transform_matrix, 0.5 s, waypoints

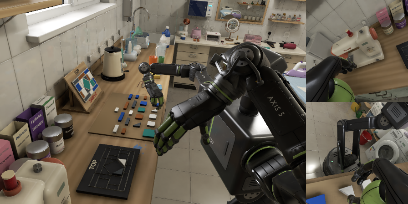R 196 -553 51, 1 0 -100, -48 88 0, 28, tips 15 26 124, 24 68 126, 7 69 125, -10 40 66, -22 39 59. L 313 183 385, 0 0 -100, -100 0 0, 96, tips 15 12 123, 21 -106 124, 4 -106 125, -13 -107 122, -28 -104 102. Base. Camera 490 589 725, -21 -85 -48, -98 19 7
right matrix: -0.880 -0.475 0.006 0.196 -0.475 0.880 0.003 -0.553 -0.007 0.000 -1.000 0.051; gripper: 0.028; thumb: 0.015 0.026 0.124; index: 0.024 0.068 0.126; middle: 0.007 0.069 0.125; ring: -0.010 0.040 0.066; little: -0.022 0.039 0.059
left matrix: 0.000 -1.000 -0.001 0.313 -1.000 0.000 0.001 0.183 -0.001 0.001 -1.000 0.385; gripper: 0.096; thumb: 0.015 0.012 0.123; index: 0.021 -0.106 0.124; middle: 0.004 -0.106 0.125; ring: -0.013 -0.107 0.122; little: -0.028 -0.104 0.102
base: 0.000 0.000 0.000

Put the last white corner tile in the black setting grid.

right matrix: -0.894 -0.447 -0.002 0.196 -0.447 0.894 0.001 -0.552 0.001 0.002 -1.000 0.026; little: -0.021 0.039 0.058
left matrix: 0.000 -1.000 -0.001 0.313 -1.000 0.000 0.002 0.183 -0.002 0.001 -1.000 0.384
